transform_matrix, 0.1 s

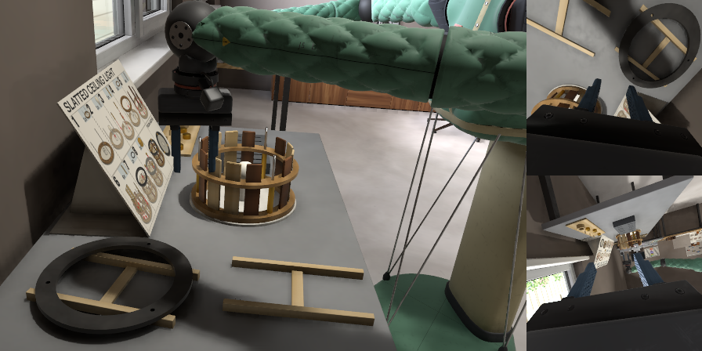R 702 -524 973, 15 89 -42, -99 17 1, 66. L 828 513 961, -1 -1 -100, 99 11 -1, 45. Camera 791 1214 1259, -10 -91 -41, -99 8 8
right matrix: -0.079 -0.985 0.151 0.702 -0.417 0.170 0.893 -0.524 -0.906 0.007 -0.424 0.973; gripper: 0.066
left matrix: -0.111 0.994 -0.008 0.828 0.994 0.111 -0.005 0.513 -0.004 -0.009 -1.000 0.961; gripper: 0.045

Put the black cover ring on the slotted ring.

right matrix: -0.079 -0.985 0.151 0.702 -0.416 0.170 0.893 -0.524 -0.906 0.008 -0.424 0.973
left matrix: 0.159 0.987 -0.005 0.839 0.987 -0.159 -0.001 0.568 -0.002 -0.005 -1.000 0.954
